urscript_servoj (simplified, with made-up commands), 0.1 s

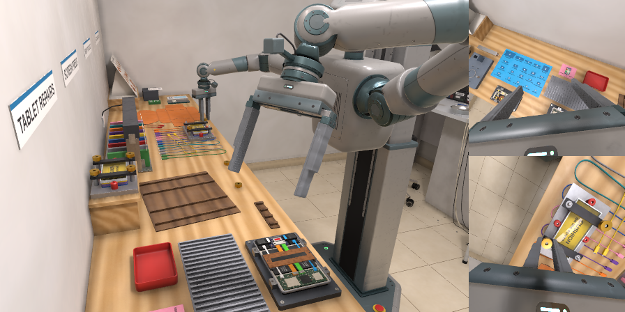R joints 68 93 -77 81 -87 82 57, 400 -772 819, 0 0 -100, 94 35 0, 26. L joints -13 123 19 108 -84 69 -117, 576 538 1104, 41 25 -88, 52 -85 0, 128. Torso joints 607. Base. Camera 783 1025 1361, -27 -88 -39, -96 29 1
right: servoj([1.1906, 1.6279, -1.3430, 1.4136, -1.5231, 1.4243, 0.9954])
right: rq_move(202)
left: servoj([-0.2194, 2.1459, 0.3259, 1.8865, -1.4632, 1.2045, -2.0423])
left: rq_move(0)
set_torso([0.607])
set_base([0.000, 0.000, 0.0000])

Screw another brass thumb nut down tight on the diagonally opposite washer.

right: servoj([1.1757, 1.6259, -1.3287, 1.4092, -1.5214, 1.4235, 1.4642])
right: rq_move(218)
set_base([0.000, 0.000, -0.0004])
